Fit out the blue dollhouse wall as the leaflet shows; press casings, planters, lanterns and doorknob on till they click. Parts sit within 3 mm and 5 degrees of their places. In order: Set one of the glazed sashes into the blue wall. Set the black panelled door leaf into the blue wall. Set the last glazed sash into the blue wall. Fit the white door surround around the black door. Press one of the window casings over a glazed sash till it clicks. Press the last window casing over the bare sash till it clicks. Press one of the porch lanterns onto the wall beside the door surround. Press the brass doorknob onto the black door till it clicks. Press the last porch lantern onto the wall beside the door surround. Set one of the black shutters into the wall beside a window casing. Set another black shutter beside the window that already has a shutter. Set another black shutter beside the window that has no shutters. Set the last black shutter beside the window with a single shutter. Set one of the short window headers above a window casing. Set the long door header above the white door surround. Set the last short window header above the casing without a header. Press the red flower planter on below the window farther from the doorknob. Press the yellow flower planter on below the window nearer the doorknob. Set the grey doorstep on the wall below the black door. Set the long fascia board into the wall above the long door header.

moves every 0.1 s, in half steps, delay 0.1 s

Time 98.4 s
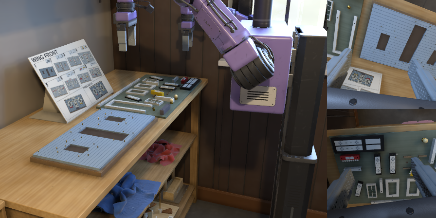C522 R530595686500600500476500403094e609568685 L467572583500600500476500403094e519515517

hold
R500494500 L500494500
R500480500e500482500 L500482500e500482500
R500462500e500464500 L500462500e500464500
R499446498e500448500 L500446500e500448500
R501438497e498444501 L501438497e501446502
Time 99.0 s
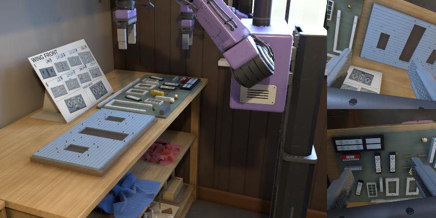C522 R529592687500600500476500403094e609565685 L467569584500600500476500403094e519512517

R501440497e498446501 L501440497e503448501
R500448500e500450500 L500448500e500450500
R500456500e502452499 L500456500e497450499
R500468500e504458499 L500470500e497456499
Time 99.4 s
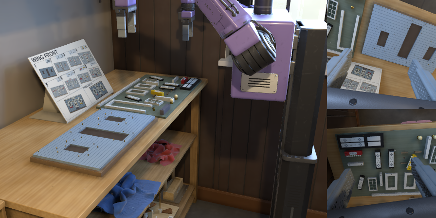C522 R530582686500600500476500403094e608556685 L467559583500600500476500403094e519503517

hold
hold
hold
hold
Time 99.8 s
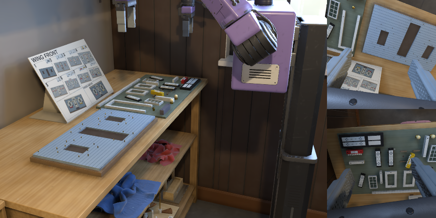C522 R530578686500600500476500403094e609551685 L467555583500600500476500403094e519497517

hold
L500498500
B502500504
B507500518
R497500499 B515500536
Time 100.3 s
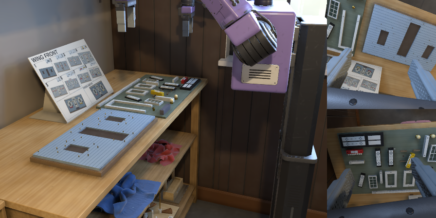C522 R529578686500600500476500403094e606551685 L467555583500600500477500403094e518497516

L492502496 B521501550
R486502497 B522501552
B517501542
R501498497 B509500522
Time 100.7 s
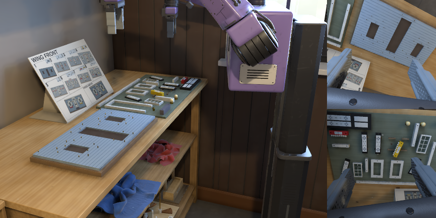C522 R502578677500600500490500401094e579551687 L454555567500600500490500401094e516497508

R514496503
R519496506 L517492507
hold
hold
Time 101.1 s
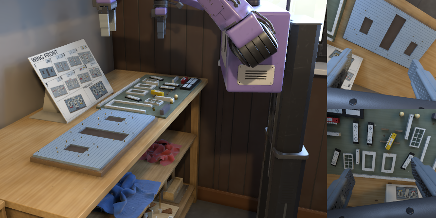C522 R499578676500600500492500400094e577551687 L454555564500600500492500400094e516497507

hold
hold
R502498499
hold
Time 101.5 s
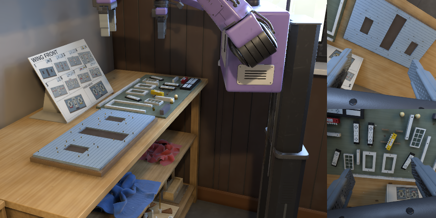C522 R498578676500600500492500400094e578551687 L453555564500600500492500400094e515497507

hold
hold
hold
R498490488500494506500
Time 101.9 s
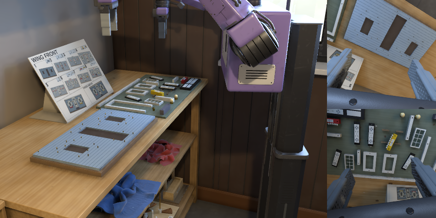C522 R499578676500600500492500400094e578551687 L454555564500600500492500400094e516497507

R499478479501486515500
R499472473500478523500
R498472471499474528500
R498472471497472529500
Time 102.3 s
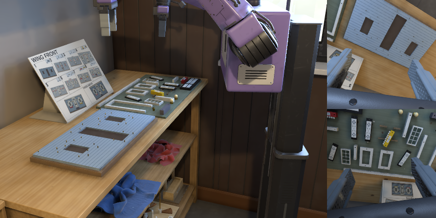C522 R499575673491600500501500400094e581552687 L454555564500600500492500400094e516497507

R496472472497472529500
R496472472496472529500
R496472472496474529500
R498470471493472528500
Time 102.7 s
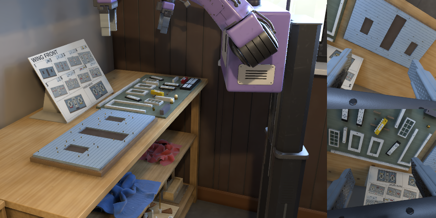C522 R498570668474596495518500402094e586556686 L454555564500600500492500400094e515497507

R499470468493472528500
R499470468492474524500
R499472468493480522500
R499480479494486513500
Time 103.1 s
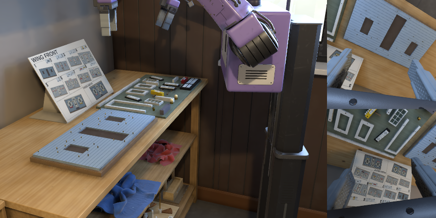C522 R498565663461591487532500405094e589559685 L454555564500600500492500400094e515497507

R500490489496494508500
hold
hold
hold
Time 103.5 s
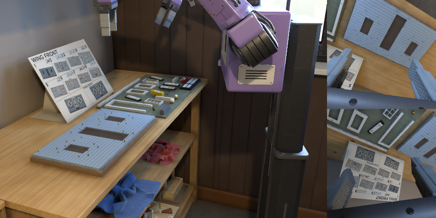C522 R498563660456588483537500407094e590560684 L454555564500600500492500400094e516497507

R502498482503500490500
R506496464508500480500
R510496450513498470500
R511496447516498462500
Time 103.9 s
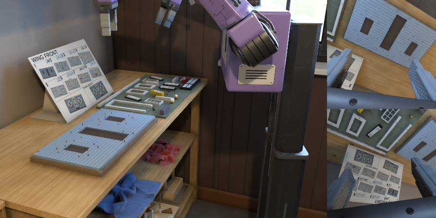C522 R498562657462591485537500407094e588558685 L454555564500600500492500400094e516497507

R513496448517498460500
R514494450519498457500
R515496452517498458500
R515494452517498458500
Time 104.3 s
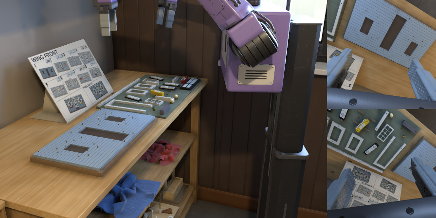C522 R501562648486599495539500408094e575548687 L454555564500600500492500400094e516497507

R515494452517500458500
R514492450519500457500
R514490450519498457500
R514490450517498460500
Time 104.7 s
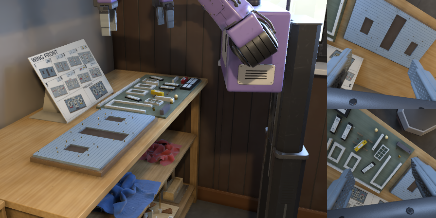C522 R503560638516599507539500408094e556536684 L454555564500600500492500400094e516497507

R513490453515498465500
R512490455513500472500
R509492467508500482500
R505496483
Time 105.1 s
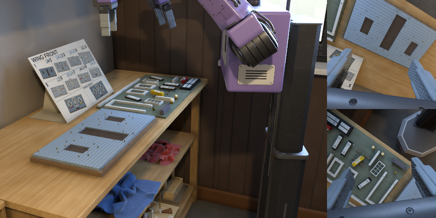C522 R505559631533593515540500408094e549525679 L454555564500600500492500400094e516497507

hold
hold
hold
hold
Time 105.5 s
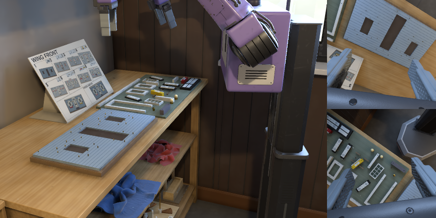C522 R506559630534593515540500408094e548523677 L454555564500600500492500400094e516497507

R496522501500494500460e501506504 L507500478
R491542505499486503500e499512504 L514500455
R488558508497472503500e500516506 L521500433
R486556509496464506500e505514507 L524498425
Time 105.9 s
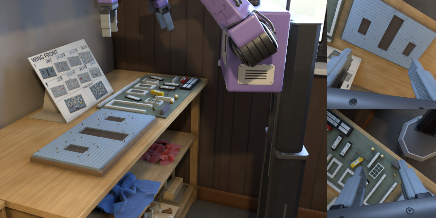C522 R505563631533593517544500410054e548524677 L455555560500600500492500400094e517496504

R487552507496458506500 L527498420
R487548507496456506500 L529498420
R487546507496454506500 L527500420
R488546508494454506500 L527500420
